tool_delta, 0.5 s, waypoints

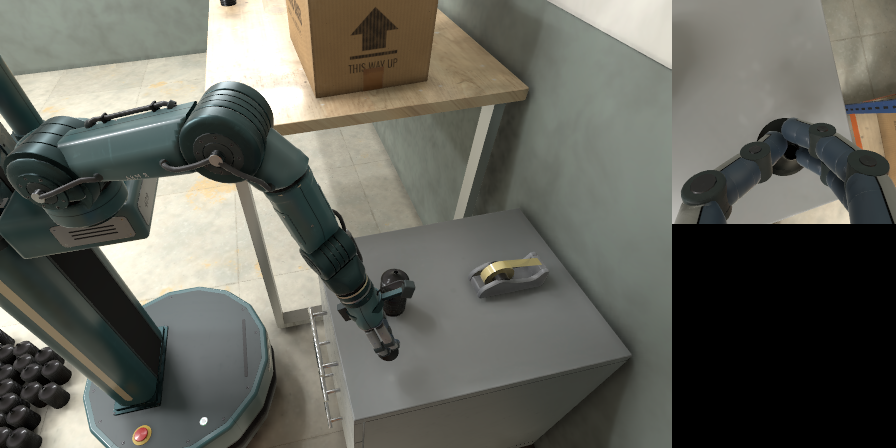R 71 653 334, 44 88 -20, 1 -23 -97, 1, tips 0 -6 123, 10 6 123, -10 13 124. Camera 739, -3 72 69, 100 4 0

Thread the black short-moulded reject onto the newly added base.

R549437437501499500499t500504498i500501501m500495498
